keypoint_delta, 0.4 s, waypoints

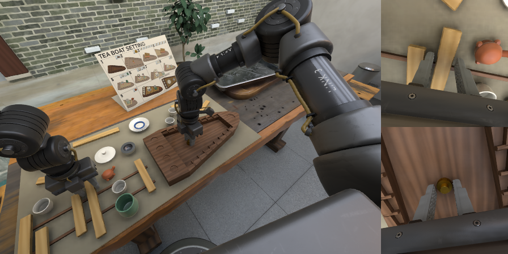R -4 503 404, 0 100 0, 57 0 -82, 28. L -338 508 202, 0 100 -1, 82 0 57, 34. Base. Head -19 46. Camera 544, 0 72 69, 100 0 0

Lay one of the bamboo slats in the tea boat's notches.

R529457499496500496502500501 L500500499483500490516500514 B500500500 E500500
